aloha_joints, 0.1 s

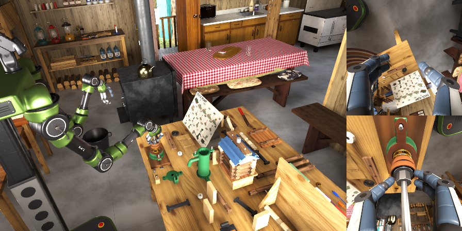R joints -17 21 83 -3 -59 -144, 651 -4 155, 5 37 -93, -98 18 2, 40, tips 0 -29 145, 12 28 147, -12 28 147. L joints 18 13 134 -13 -96 -157, 520 372 374, 29 0 -96, 69 69 21, 62, tips 0 40 145, 12 -39 146, -12 -39 147. Torso joints 719. Base. Camera 77 -1214 1190, 44 72 -54, 83 -56 -7
[0.306, 0.235, 2.345, -0.223, -1.667, -2.734, 0.49, 0.000, 0.040, 0.145, 0.012, -0.039, 0.146, -0.012, -0.039, 0.147, -0.294, 0.358, 1.443, -0.045, -1.035, -2.513, 0.32, 0.000, -0.029, 0.145, 0.012, 0.028, 0.147, -0.012, 0.028, 0.147, 0.719, 0.000, 0.000, 0.000]

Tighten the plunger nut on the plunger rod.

[0.307, 0.234, 2.346, -0.223, -1.668, -2.734, 0.50, 0.000, 0.040, 0.145, 0.012, -0.039, 0.146, -0.012, -0.039, 0.147, -0.259, 0.379, 1.414, 0.122, -1.016, -2.737, 0.31, 0.000, -0.029, 0.145, 0.012, 0.029, 0.147, -0.012, 0.028, 0.147, 0.719, 0.000, 0.000, 0.000]
